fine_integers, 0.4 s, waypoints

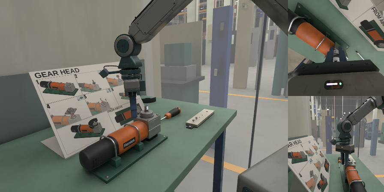R 508 281 104, -3 0 -100, 91 -42 -3, 16. Base. Camera -11 522 313, 85 -46 -25, -49 -87 -6
50800,28127,10396,-26243,-16862,409,1619,0,0,0

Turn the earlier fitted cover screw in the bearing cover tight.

48640,28491,10271,-26454,-16943,84,1209,92,0,-72
